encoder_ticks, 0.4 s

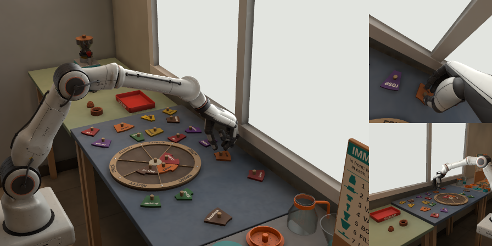R joints 6 28 81 -20 41 4, 795 -73 835, 0 0 -100, 97 -26 0, 17, tips 21 47 176, 34 86 178, 9 86 178, -14 57 94, -30 55 85. Torso joints 307. Base. Camera -115 -1390 1696, 45 78 -43, 87 -50 -1
2113,2367,2964,1824,2511,2098,17,21,47,176,34,86,178,9,86,178,-14,57,94,-30,55,85,307,0,0,2048

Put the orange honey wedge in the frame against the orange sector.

2114,2376,2979,1826,2485,2111,18,21,46,176,34,86,178,9,86,178,-14,57,93,-30,55,85,307,0,0,2048
